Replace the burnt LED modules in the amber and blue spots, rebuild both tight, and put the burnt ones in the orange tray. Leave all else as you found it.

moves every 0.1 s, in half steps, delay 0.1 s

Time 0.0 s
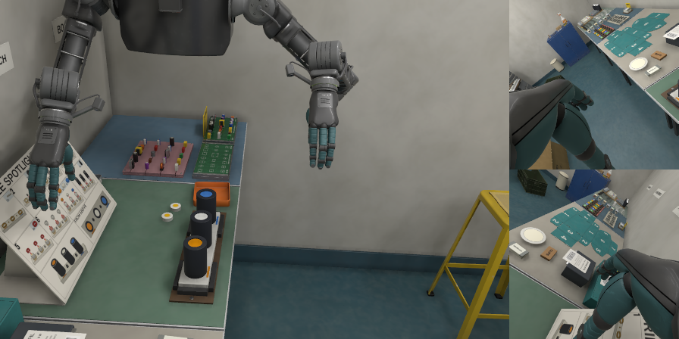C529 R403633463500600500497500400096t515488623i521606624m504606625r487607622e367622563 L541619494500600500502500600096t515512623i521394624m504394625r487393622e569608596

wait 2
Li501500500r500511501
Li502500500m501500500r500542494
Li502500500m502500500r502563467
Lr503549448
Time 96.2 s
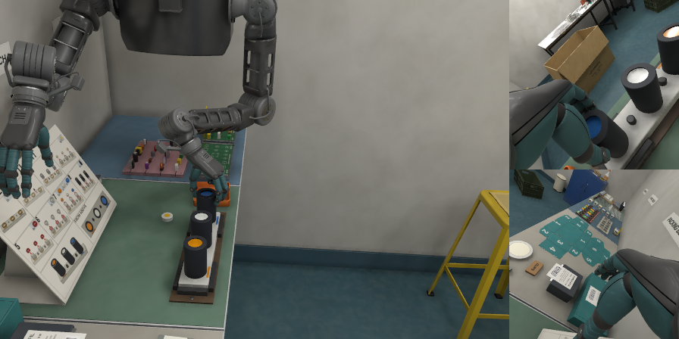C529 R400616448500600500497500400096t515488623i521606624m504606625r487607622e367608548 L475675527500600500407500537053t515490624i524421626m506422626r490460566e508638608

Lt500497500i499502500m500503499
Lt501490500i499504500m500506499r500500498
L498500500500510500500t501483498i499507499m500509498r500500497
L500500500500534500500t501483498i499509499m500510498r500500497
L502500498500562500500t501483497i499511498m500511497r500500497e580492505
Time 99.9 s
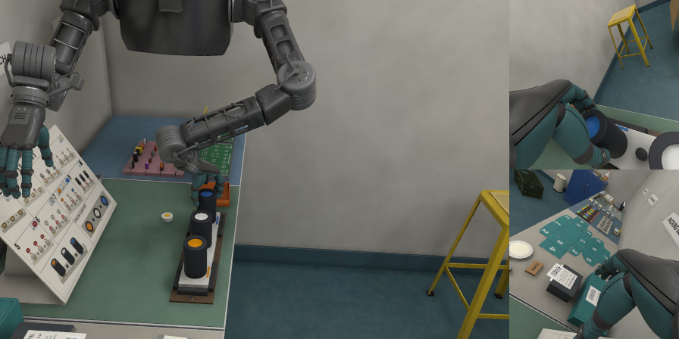C529 R400616448500600500497500400096t515488623i521606624m504606625r487607622e367608548 L475675526500600500431500427065t514494624i524415626m506415626r489458557e531594537

L500500500500452500500t501500500i500499500m500499500r500501506
L502502500500424500500r500500504
L500500500500402500500e547512528
L500500500500390500500t500499500m500501500r500500502
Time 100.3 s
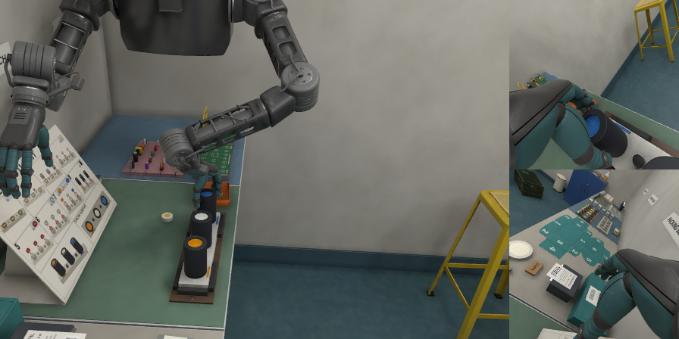C529 R399616448500600500497500400096t515488623i521606624m504606625r487607622e367608548 L475675526500600500465500406069t515495624i524412626m506411625r490460565e538597542

L500500498500386500500
L502500500500384500500
L500500500500384500500e580498561
L502500500500386500500
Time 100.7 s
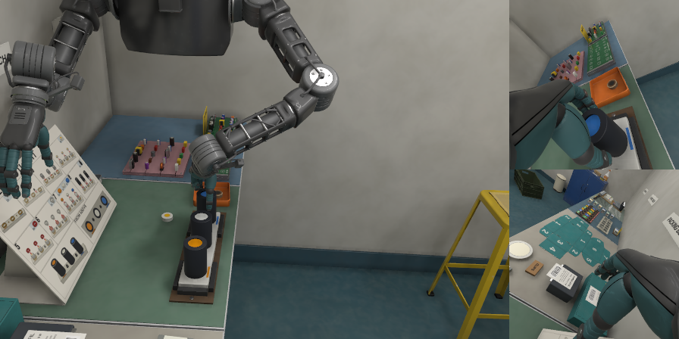C529 R399616448500600500497500400096t515488623i521606624m504606625r487607622e367608548 L475675526501600500546500411068t515495624i524412626m506411625r490460566e553598552

L500498500500386502500
L500498502500390502500
L500500502500400502500
L500500502498408500500
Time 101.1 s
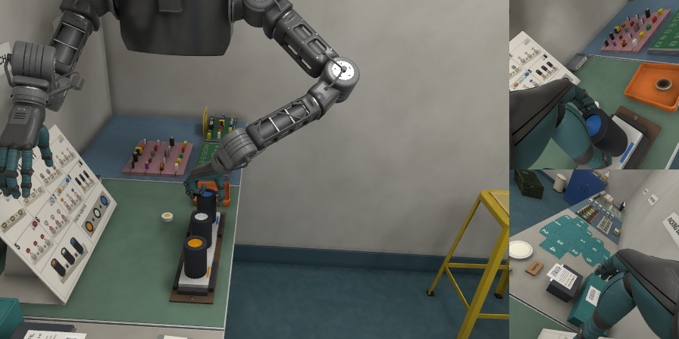C529 R400616449500600500497500400096t515488623i521606624m504606625r487607622e367608548 L475675526501600501596500472068t515495624i524412626m506412625r490460566e566596566

L498500502500412500500e530508563
L498498504500416502500e517534579
L498500504500418500500e503554590
L500500502500420500500e491556584
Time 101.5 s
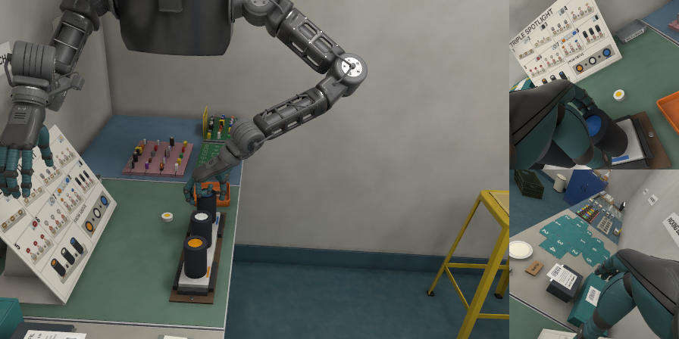C529 R399616448500600500497500400096t515488623i521606624m504606625r487607622e367608548 L475675526500600500594500534068t515495624i524412626m506412625r490460566e570601581

L500500500500420500500
L500500500498414498500
L498500500498402498500
L498500500500390498500
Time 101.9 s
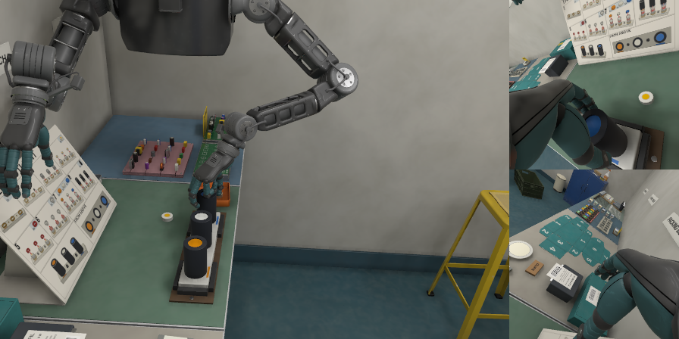C529 R400616448500600500497500400096t515488623i521606624m504606625r487607622e367608548 L475675527500600500558500582068t515495624i524412626m506412625r490460566e563614597

L500500500500384498500
L500500500500382498500
L500502500500382498500e356572542
L500502502500384498500t500494500i500504500m500505500
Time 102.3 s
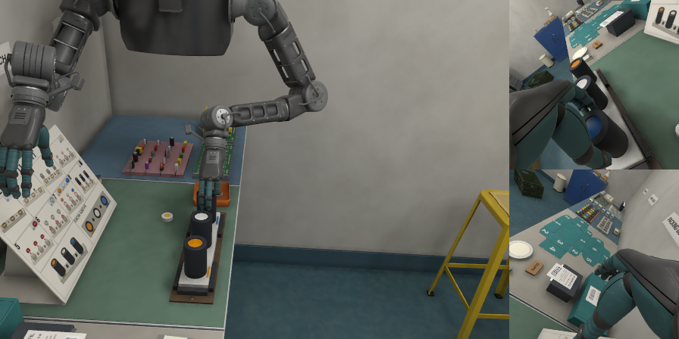C529 R400616449500600500497500400096t515488623i521606624m504606625r487607622e367608548 L475675527499600500479500598068t515495624i524412626m506412625r490460566e538631610

L500500502502384498500
L498500502502392498500t500494500i500505500m500505500e360530493
L496500502502414498500t500495500i500505500m500505500
L498498500502442498500t500500501i500505500m500505500
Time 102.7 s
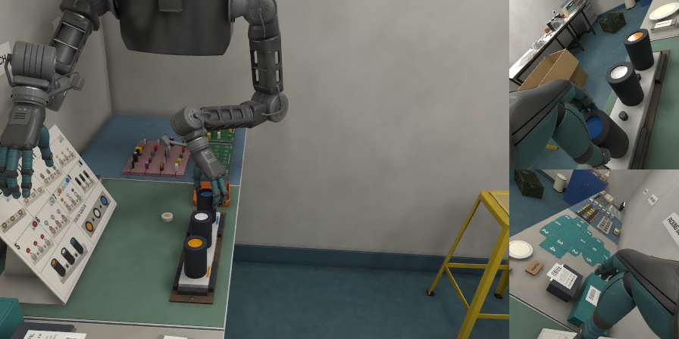C529 R399616449500600500497500400096t515488623i521606624m504606625r487607622e367608548 L475675527499600499416500554057t515489624i524417626m506417626r490460566e511638611

L498498502502472498500t501500500i500505500m500505500
Li500505500m500505500
Li500505500m500505500
Lt500498500i500501500m500501500
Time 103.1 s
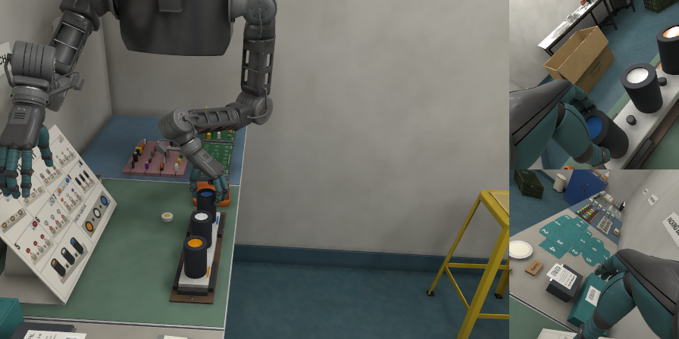C529 R400616448500600500497500400096t515488623i521606624m504606625r487607622e367608548 L475675527500600500407500537052t515490624i524422626m506423626r490460566e506638610

Lt500490500i499503500m500503499r500500499
Lt501484499i499507499m500506498r500500497
L498500500500508500500t501477497i499512498m500511497
L500500498500530500500t502470493i498517496m500515495r500500497
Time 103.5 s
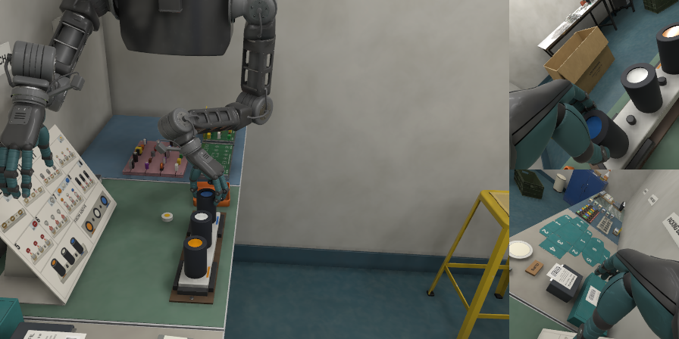C529 R399616448500600500497500400096t515488623i521606624m504606625r487607622e367608548 L475675527500600500407500538049t515487624i524422626m506423626r490460564e507638610

L502500498500558500500t502470493m500516495r500500497
L502500496500586500500t503468492i498519496m500518494e610486508
L500500496500604502500m500517495r500500497
L500500498500612502500i498517496e647458490
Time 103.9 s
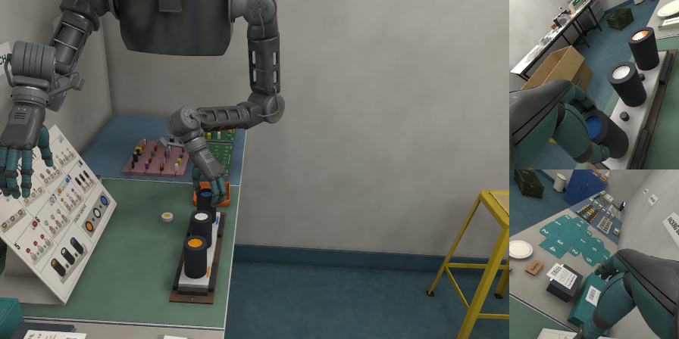C529 R399616449500600500497500400096t515488623i521606624m504606625r487607622e367608548 L475675527500600500435500576048t515487624i524424625m506424625r490460561e527635611

L498500498498614502500t503467492r500499497
L498500500498616500500
L496500500500614502500
L496502500500614502500r500499498e611412424
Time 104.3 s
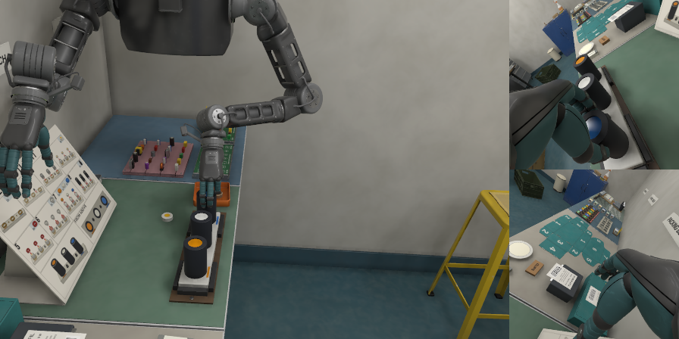C529 R400616448500600500497500400096t515488623i521606624m504606625r487607622e367608548 L475675526501600500513500599048t515487624i524423625m506424625r490459558e555622604

L496502502500610502500
L498500502500600502500
L500502502502592502500
L500500502502586502500
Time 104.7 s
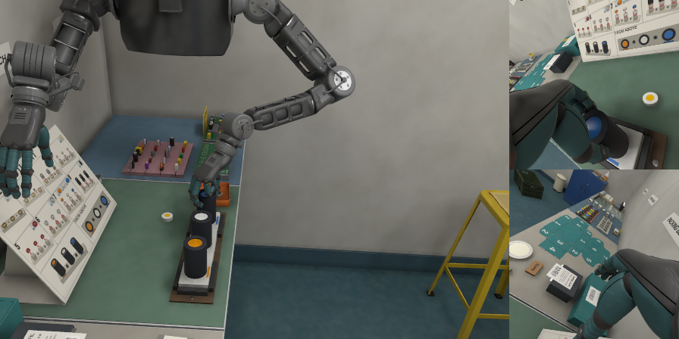C529 R400616448500600499497499400096t515488623i521606624m504606625r487607622e367608548 L475675526501600500578500563048t515487624i524424625m506424625r490458556e569606586

L500500502500584502500
L500502502500586500500
L500502502500590500500
L500500502502594500500
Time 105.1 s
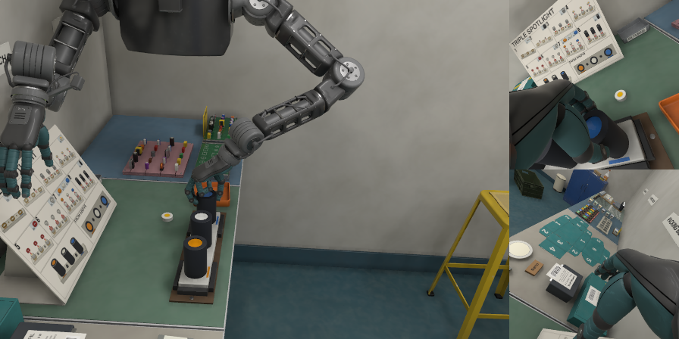C529 R399616448500600500497500400096t515488623i521606624m504606625r487607622e367608548 L474675526501600499600499506048t516486624i524423625m506424625r490458556e567601574

L500500502502600500500
L500502502502608500500
L502500502502604500500
L502500500500592500500e442502440
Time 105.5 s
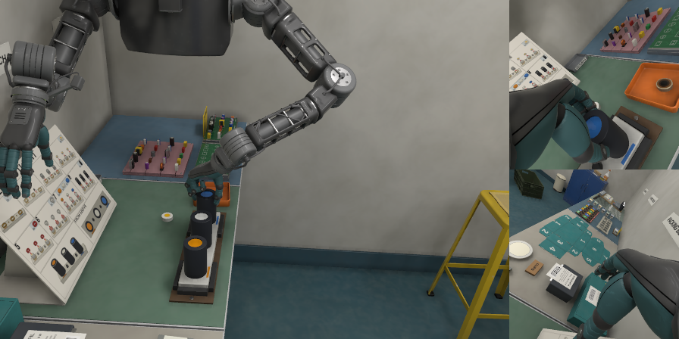C529 R399616448500600500497500400096t515488623i521606624m504606625r487607622e367608548 L474675526500600500578500438048t516486624i524423625m506424625r490458556e556603561

L502500500500576500500t501468493r500499500
L502500500500560500500
L502500500502546500500
L502500498500538500500
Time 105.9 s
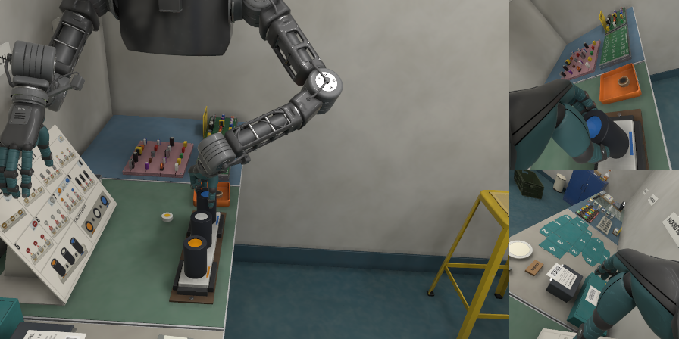C529 R399616449500600500497500400096t515488623i521606624m504606625r487607622e367608548 L474675527499600500538500407048t515486624i524423625m506424625r490457556e548603553

L502500498500536498500e477492475
L502500500500534498500
L502500498500534500500
L504500498500534500500t499468492i499518497
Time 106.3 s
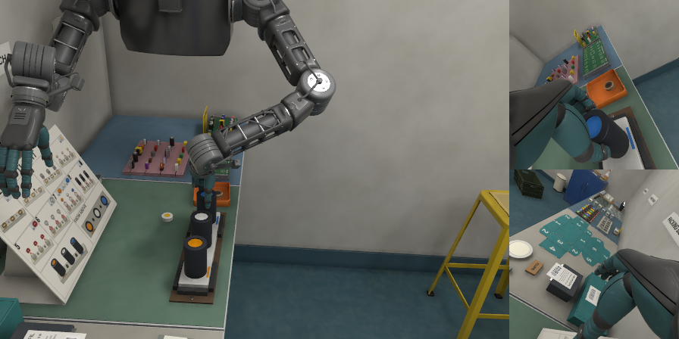C529 R399616448500600500497500400096t515488623i521606624m504606625r487607622e367608548 L474675527500600500513500401048t517486624i523423625m506424625r490457556e544602549

L504500498500528500500e483492483
L504500498500520498500
L504502498500514498500t497468492
L504502498500512500500
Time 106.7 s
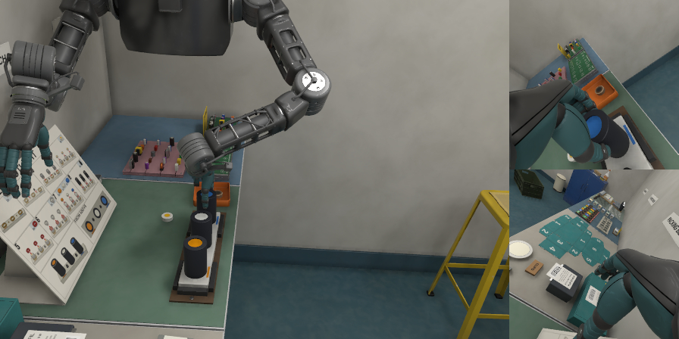C529 R399616449500600500497500400096t515488623i521606624m504606625r487607622e367608548 L474675527500600500496500400048t517486624i524423625m505424625r490457556e541601546

L504500498500512500500
L504500498500514498500
L502500500500496500500t494468492
hold
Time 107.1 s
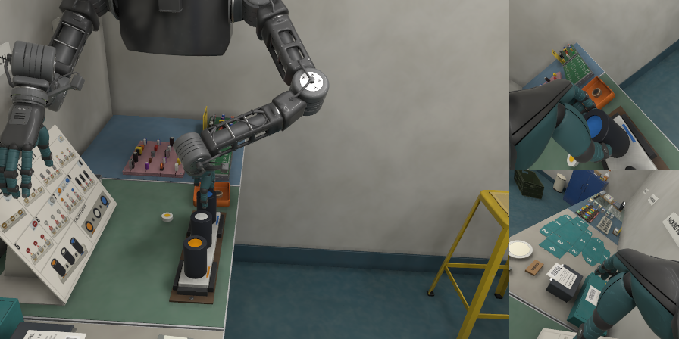C529 R399616449500600500497500400096t515488623i521606624m504606625r487607622e367608548 L474675527500600500489500401047t520486624i524423626m505425625r490457556e540601546

hold
hold
Lt494468492
L500500498500506500500
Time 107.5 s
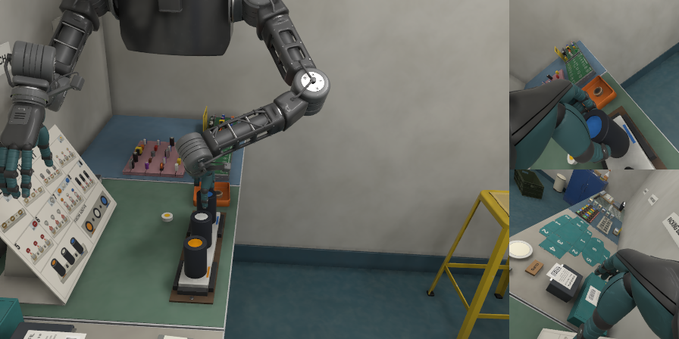C529 R399616448500600500497500400096t515488623i521606624m504606625r487607622e367608548 L474675527499600500494500400047t518486624i524423626m505424625r490457556e541601546

L500500498500516498500
L500500500500518498500t492468492
L500500500500512498500
L502500498
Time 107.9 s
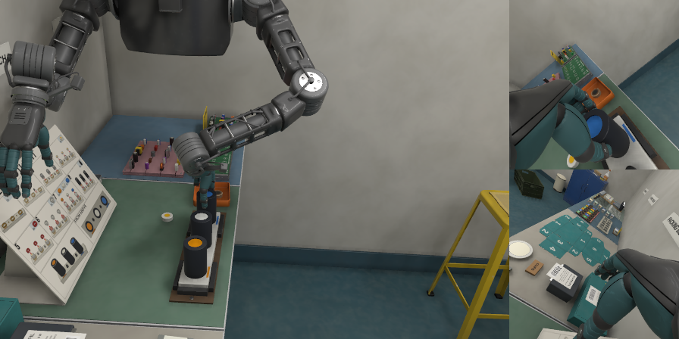C529 R399616449500600500497500400096t515488623i521606624m504606625r487607622e367608548 L474675527500600500488500401047t519486624i524423626m505425625r490457556e540601545

Lt489468491
hold
Lt493482497i500510498m501509498
Lt499498500i500501500m500501500
Lt500502500i500498500m500498500
Lt500504500i500497500m500496500
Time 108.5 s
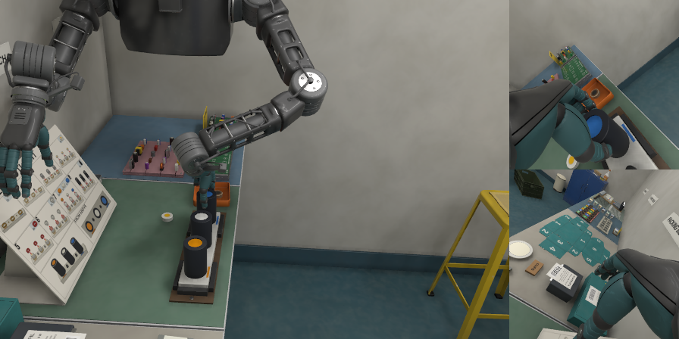C529 R399616449500600500497500400096t515488623i521606624m504606625r487607622e367608548 L474675527500600500487500401049t520487624i524422626m504424626r490457556e539601545

Lt498508500i500492500m501491500r500501502
Lt497512500i500486500m502484499r500501505
L498498502t497508500i500491500m502488500r500501505
L498494502500502500500t497503500m501495500r500501505
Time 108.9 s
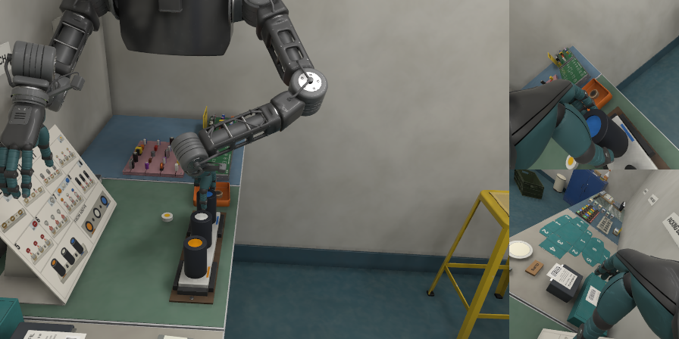C529 R399616448500600500497500400096t515488623i521606624m504606625r487607622e367608548 L474675527500600500486500401072t518497624i524409626m505410625r490458559e539601545

L500482500500508500500r500501505
L502466500500520500500r500501504
L500450500500532500500
L498442500500538500500r500501501e495460472
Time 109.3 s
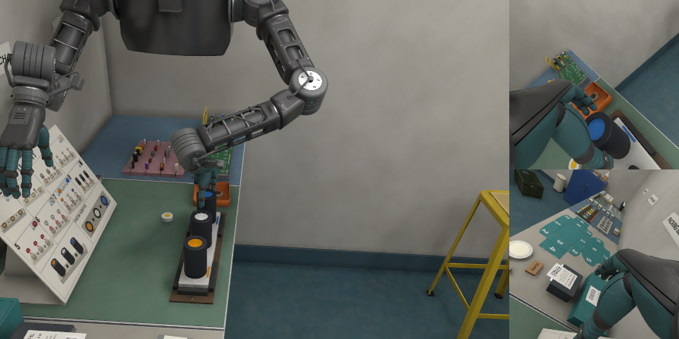C529 R400616448500600500497500400096t515488623i521606624m504606625r487607622e367608548 L474671527500600500479500402075t516498624i524409626m506408626r490459565e539599544

L498446500500536500500e495450468
L502460498500522500500e497456474
L502476500502510500500e499474486
hold
